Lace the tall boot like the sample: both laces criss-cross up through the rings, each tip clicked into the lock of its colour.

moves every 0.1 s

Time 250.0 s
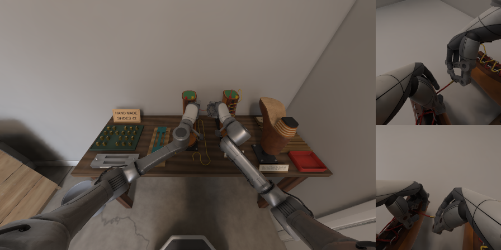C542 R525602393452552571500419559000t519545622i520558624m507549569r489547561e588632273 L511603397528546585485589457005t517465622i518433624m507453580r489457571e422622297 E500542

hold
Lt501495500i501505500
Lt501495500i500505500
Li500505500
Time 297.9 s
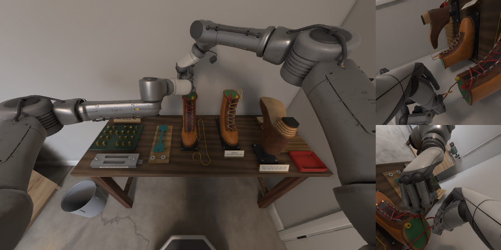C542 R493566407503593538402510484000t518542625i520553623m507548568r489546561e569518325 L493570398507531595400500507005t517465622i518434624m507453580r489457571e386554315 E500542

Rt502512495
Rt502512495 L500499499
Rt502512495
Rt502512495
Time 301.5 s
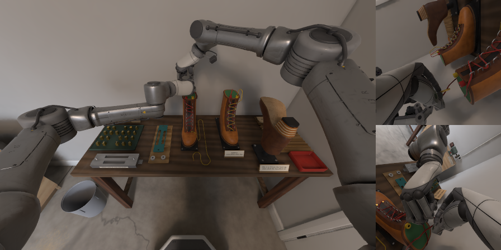C542 R493566407503593537402510484000t518542625i520553623m507548568r489546561e569518325 L495572404508523597400502508000t518458623i520442625m507453573r489456565e390563317 E500542

Rt502512495 Lm500499499
Rt502512495 Lt501494498i501506497r500499499
Rt502512495
Rt502512495 Lm500500499
Rt502512495 Lr500500499
Rt501509495i500497498m500500502r500499501 Lm500500499
Rt500501497i499505500m500500504r500498505 Lm500500499
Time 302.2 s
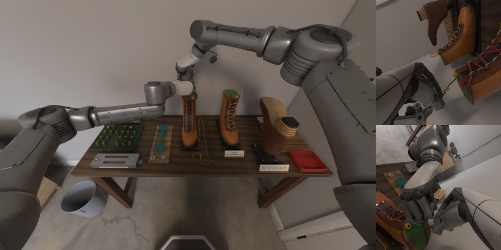C542 R493566407503593537402510484000t518542625i520553623m507548568r489546561e569518325 L495572404508523597400502508000t518458623i520442624m507452572r489455564e390563317 E500542

Rt499495498i498512501m500500507r500498508
Rt499493498i498512501m500499510r500500508 Lt501494498m500500499r500500499
Rt499493499i499510501r500499506
Ri500504500m500499504 Li501507497m500500499
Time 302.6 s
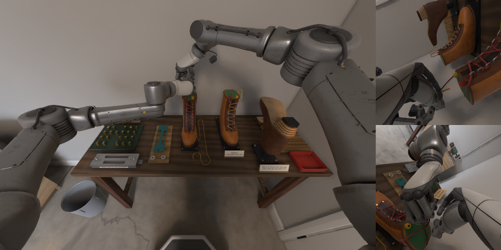C542 R493566407503593537402510484003t517537623i518565624m507547577r489545569e569518325 L495572404508523597400502508000t518457623i520442624m507452571r489455563e390563317 E500542

Rt500499500i500501500m499500502r500499502 Lr500499499
Ri500499500 Lt501493498m500500499
R502495497501500500500
R505490495502501500500
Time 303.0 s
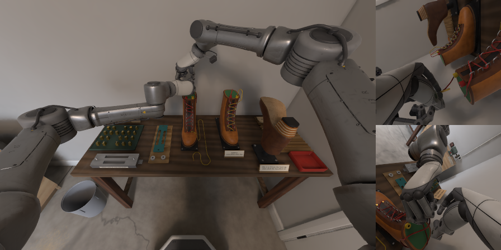C542 R493566407503593537402510484006t517535622i519567624m506547580r489544571e569517325 L495572404508523597400502508000t518457623i520442625m507452570r489454562e390563317 E500542

R511483494508505500500 L500499498498500500500t501493497m500500499
R517478492515509502500 L500500499496500500500t501493497r500500499
R522481490516514507500e542473477 L500500499493500499500t501493497
R525488490513517514500e542477475 L499501499490500499500t501493497m500499499
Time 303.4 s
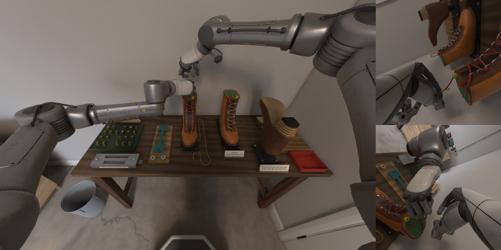C542 R500558405506585552400507499006t517535622i519567624m506547580r489544571e583508318 L495573404509529595400503508000t518457623i520442625m507452569r489454561e390560317 E500542

R526494491508517520500e542490477 L498501500489500500500t501493497i501508496
R526499491503515524500e544509482 L497502501488500500500t501493497
R524504490499512527500e549536489 L498503501489501500500t501493497
R521509489497510530500 L499502500490501499500
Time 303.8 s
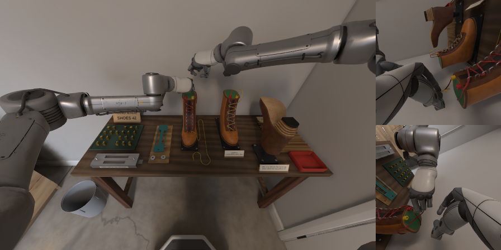C542 R510557401491581558406475521006t517535622i519567624m506547580r489544571e603510309 L494574405510544589400505508000t518457623i519442624m507451568r489454561e390549318 E500542

R517513489498509529500 L499502500493500500500
R512516489500508527500 L499502499
R507517488502509525500 L499501499499500500500r500499499
R504519487503512524500 L499501499
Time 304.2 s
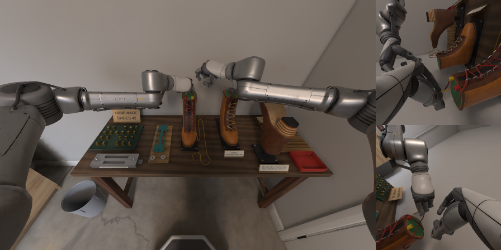C542 R513563396467574559426441532006t517535622i519567624m506547580r489544571e618549306 L494576405510550586400506508000t518457623i519442624m507451568r489454561e389545318 E500542

R504520487504515524500 L499501499
R504524486504518524500 L499502498
R504528484504523525500
R504526484503524523500e437612463 L499501499
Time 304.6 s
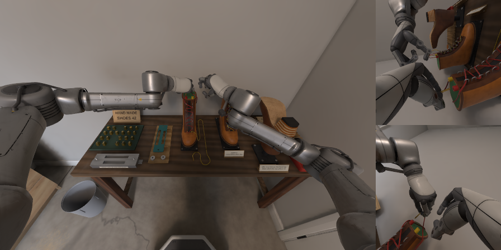C542 R513571389460557572459419542006t517535622i519567624m506547580r489544571e608599296 L494577405510550586400506508000t518457623i519442624m507451568r489453560e389546318 E500542

R505519489502519517500 L499501499
R504511495501512510500
hold
R503504501
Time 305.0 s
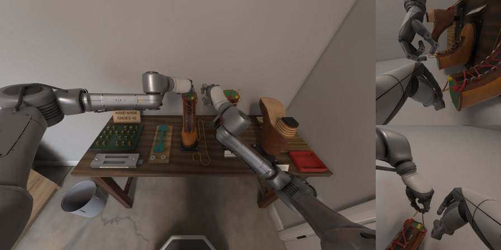C542 R515576386465549580482413546006t517535622i519567624m506547580r489544571e594621287 L494577405510550586400506508000t518457623i519442624m507451568r489453560e390546318 E500542

hold
hold
hold
hold
R500500500 L499499498
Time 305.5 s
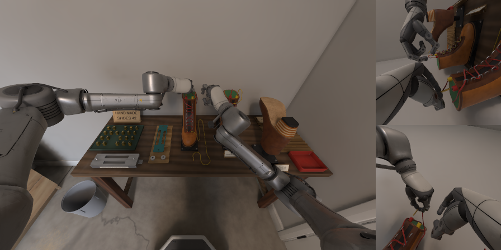C542 R515576387465549580482413546006t517535622i519567624m506547580r489544571e593621287 L494577405510550586400506508000t518457623i519442624m507451568r489453560e390546318 E500542

hold
hold
hold
L500501499503500500500
L500504499507500501500
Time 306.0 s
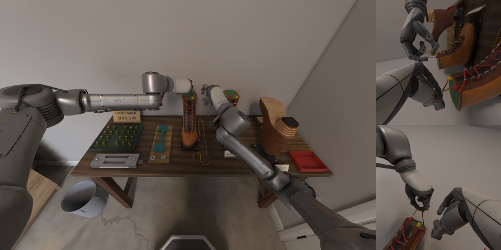C542 R515577387465549580482413546006t517535622i519567624m506547580r489544571e593621287 L493577405510548587400506508000t518457623i519442624m507451568r489453560e389548318 E500542

R499499499 L500506499508499501500
L500506499506499501500
L501504498
L501504498t501492497
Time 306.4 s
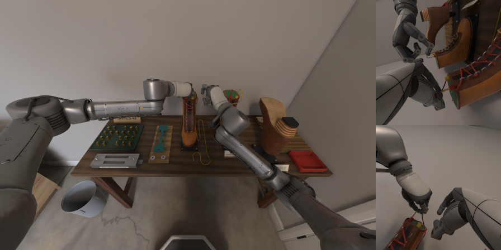C542 R515576387465549580482413546006t517535622i519567624m506547580r489544571e593621287 L494579405508541591400504508000t518458623i519442624m507451568r489453560e389555318 E500542

Lt501492497
Lt501492497
hold
hold
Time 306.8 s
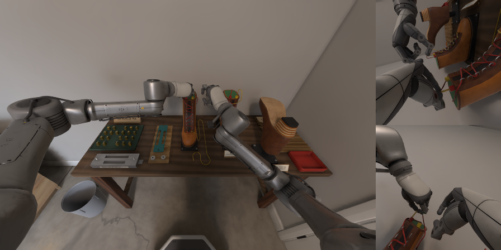C542 R515577387465549580482413546006t517535622i519567624m506547580r489544571e593621287 L494579405509541591400504508000t518458623i519442624m507451568r489453560e390556318 E500542

hold
hold
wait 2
L500501500
L500498500
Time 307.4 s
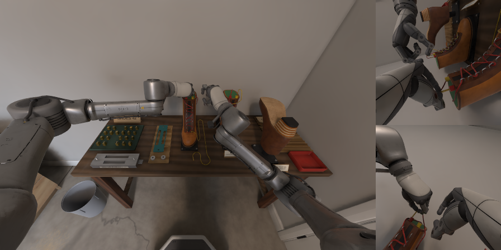C542 R515577387465549580482413546006t517535622i519567624m506547580r489544571e593621287 L494579405509541591400504508000t518458623i519442624m507451568r489453560e390556318 E500542

L499496500
L499495499t501492497
L500495498t501492497
Lt501492497
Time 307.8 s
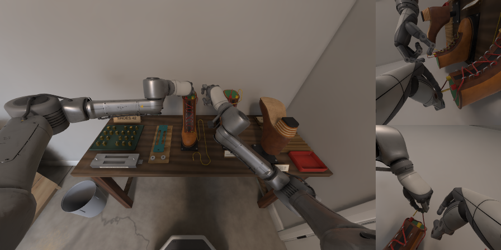C542 R515576387465549580482413546006t517535622i519567624m506547580r489544571e593621287 L494578405508541591400504508000t518458623i519442624m507451568r489453560e389554318 E500542

Lt501492497
Lt501492497
Lt501492497
Lt501492497
Lt501492497
L501501499t501492497
L501503500t501492497
L501504500t501492497
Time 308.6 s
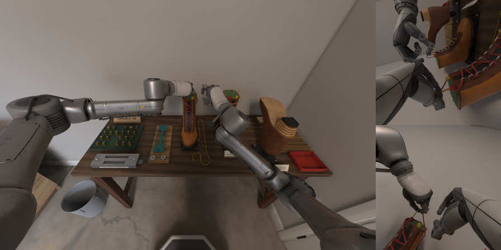C542 R515577387465549580482413546006t517535622i519567624m506547580r489544571e593621287 L494579405508541591400504508000t518458623i519442624m507451568r489453560e390555318 E500542

L500503499t501492497
L500502499t501492497
L500501499t501492497
Lt501492497
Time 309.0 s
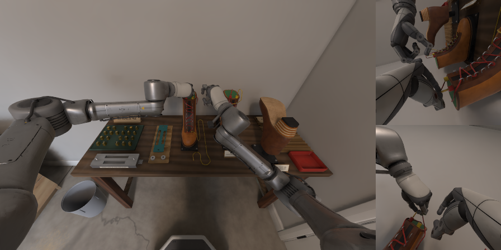C542 R515577387465549580482413546006t517535622i519567624m506547580r489544571e593621287 L494580405508541591400504508000t518458623i519442624m507451568r489453560e390556318 E500542

Lt501492497
Lt501492497
Lt501492497
L500500499t501492497
L500501499t501492497
L500502498t501492497
L500503498t501492497
